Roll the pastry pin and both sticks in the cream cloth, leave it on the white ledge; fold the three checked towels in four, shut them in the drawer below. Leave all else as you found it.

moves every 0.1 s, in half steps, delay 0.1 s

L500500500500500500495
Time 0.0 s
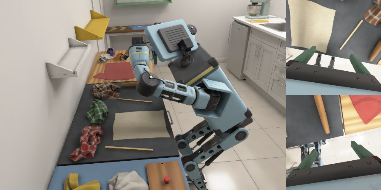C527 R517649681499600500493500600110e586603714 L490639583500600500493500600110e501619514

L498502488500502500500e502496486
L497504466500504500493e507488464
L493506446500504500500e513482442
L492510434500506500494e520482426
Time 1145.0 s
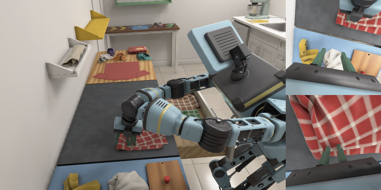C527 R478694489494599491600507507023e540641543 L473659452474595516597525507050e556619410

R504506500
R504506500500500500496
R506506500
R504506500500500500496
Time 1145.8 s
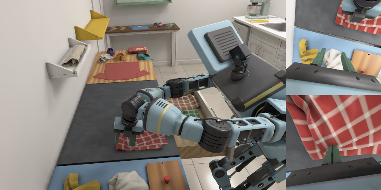C527 R479695489494599491599507507002e539642546 L473659452474595516597525507050e556619410

hold
R504506500
hold
hold
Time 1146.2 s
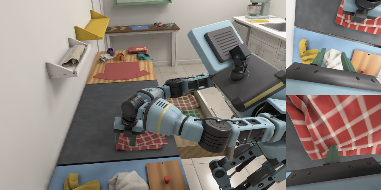C527 R480695489493599491599507507000e539642548 L473659452474595516597525507050e556619410

R500508500
hold
hold
R500492504500490500500
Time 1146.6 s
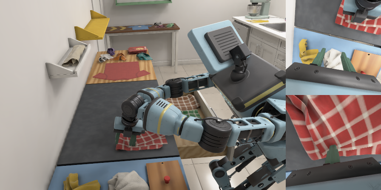C527 R480695489493599491599507507000e539642547 L473659452474595516597525507050e556619410

R500482508500480502500
R498470510502478502500
R498462512502478502500
R498464508500478504500
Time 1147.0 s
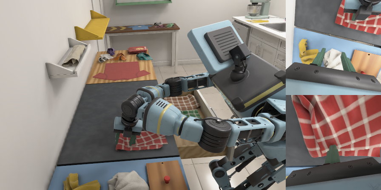C527 R480690491493599491597508521000e538639550 L473659452475595516597525507050e556619410

R498474508500480502500
R498486504502488500500
hold
hold
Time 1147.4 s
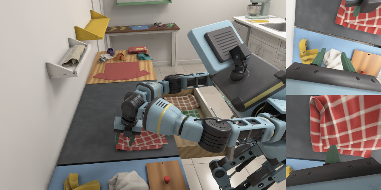C527 R480685492493599491594510532000e538637551 L473659452474595516597525507050e556619410

hold
R494502496498508500517
R486504492498518498533
R482508490498522498500
